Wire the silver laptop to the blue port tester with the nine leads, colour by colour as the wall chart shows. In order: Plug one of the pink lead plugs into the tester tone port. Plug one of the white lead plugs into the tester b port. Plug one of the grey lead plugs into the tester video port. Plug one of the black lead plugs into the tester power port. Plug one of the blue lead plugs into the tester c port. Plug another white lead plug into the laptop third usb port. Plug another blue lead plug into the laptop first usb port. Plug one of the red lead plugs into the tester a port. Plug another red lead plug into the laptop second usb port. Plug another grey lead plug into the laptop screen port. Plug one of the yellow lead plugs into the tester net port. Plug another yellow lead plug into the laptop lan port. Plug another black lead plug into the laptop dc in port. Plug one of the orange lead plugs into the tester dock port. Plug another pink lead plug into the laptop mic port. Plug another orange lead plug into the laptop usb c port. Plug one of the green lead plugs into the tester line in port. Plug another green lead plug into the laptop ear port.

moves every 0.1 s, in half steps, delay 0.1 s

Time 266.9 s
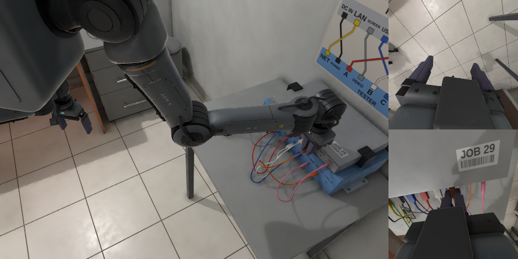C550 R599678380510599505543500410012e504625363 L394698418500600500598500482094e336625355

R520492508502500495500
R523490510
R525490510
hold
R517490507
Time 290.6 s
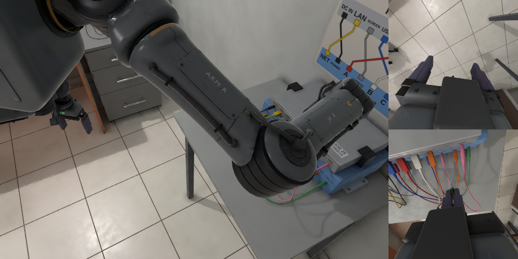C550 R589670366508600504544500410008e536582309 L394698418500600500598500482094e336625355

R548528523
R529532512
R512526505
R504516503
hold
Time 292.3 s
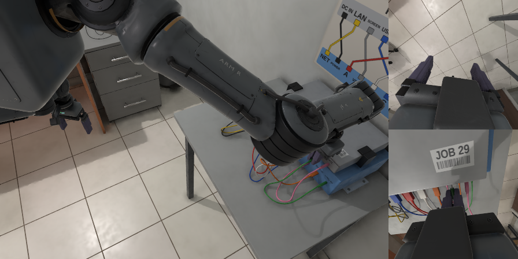C550 R602678372508600504544500410008e545583323 L394698418500600500598500482094e336625355

R504500503
hold
hold
hold
R505498502501500497500
R511496503
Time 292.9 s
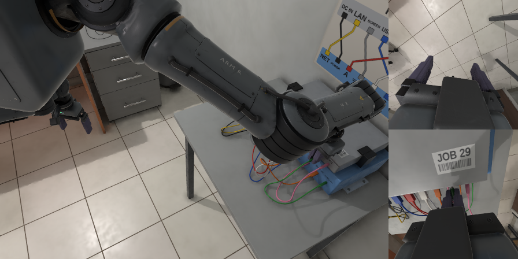C550 R602678372508600504544500410008e545583324 L394698418500600500598500482094e336625355

R517494507501502497500
R524492512503502496500
R527490513502500495500
R527490513
R527490513503502494500
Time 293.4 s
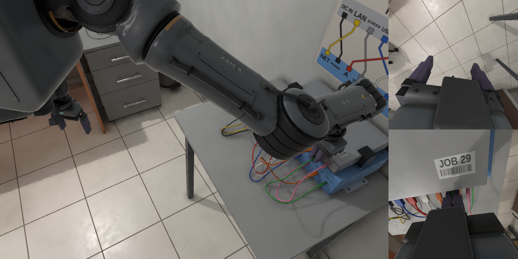C550 R604678373508600504544500410008e546582326 L393698417500600500598500482094e336625355

R519490510
R508494503501500497500
R498498496500500500500
R495500494500500500500
R493502495
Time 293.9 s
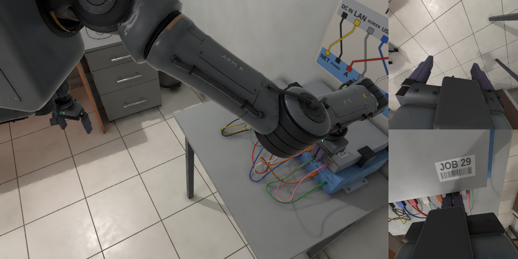C550 R605678374508600505544501410008e546582327 L394698418500600500598500482094e336625355

R493502495498500501500
hold
hold
R492502493498500501510
R492502493498500501508
hold
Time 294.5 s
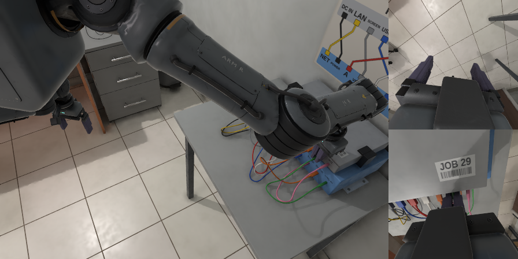C550 R605678374509599505544500410008e546583326 L394698418500600500598500482094e336625355

hold
R500492500
R497476499
R488464495
R478458489
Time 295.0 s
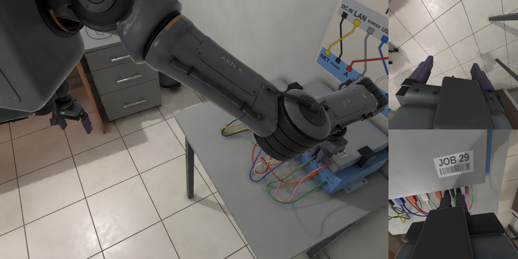C550 R604675373509600504544500410016e546582325 L394698418500600500598500482094e336625355

R470460486
R468470485
R473482487
R482490491
R491494496
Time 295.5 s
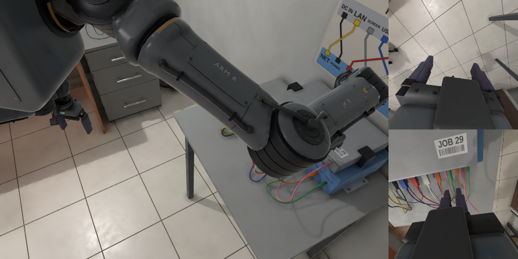C550 R596666369509600504544500410016e541580315 L394698418500600500598500482094e336625355

hold
R497500499
hold
hold
hold
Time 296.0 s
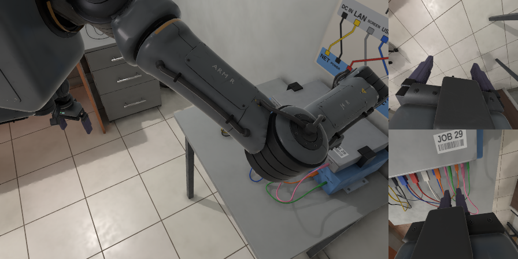C550 R595665368509600504544500410016e541580314 L394698418500600500598500482094e336625355

R517508494502500499500
R536516486503500496500
R549526481503500494500
R552532482503500492500
R535536489502500495500
